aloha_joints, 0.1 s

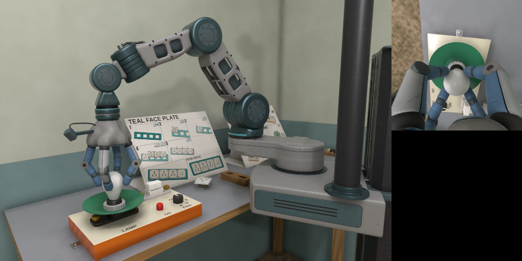R joints 4 -58 29 91 0 60 115, 480 326 143, 0 0 -100, 47 -88 0, 49, tips 0 -34 156, 34 0 157, 0 34 157, -34 0 157. Torso joints 591. Base. Camera -25 831 374, 45 -88 -15, -89 -45 -2
[0.078, -1.007, 0.503, 1.588, 0.003, 1.055, 2.005, 0.30, 0.000, -0.034, 0.156, 0.034, 0.000, 0.157, 0.000, 0.034, 0.157, -0.034, 0.000, 0.157, 0.591, 0.000, 0.000, 0.000]

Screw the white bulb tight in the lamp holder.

[0.078, -1.007, 0.504, 1.587, 0.004, 1.054, 1.998, 0.34, 0.000, -0.038, 0.156, 0.037, 0.000, 0.157, 0.000, 0.037, 0.157, -0.037, 0.000, 0.157, 0.591, 0.000, 0.000, 0.000]
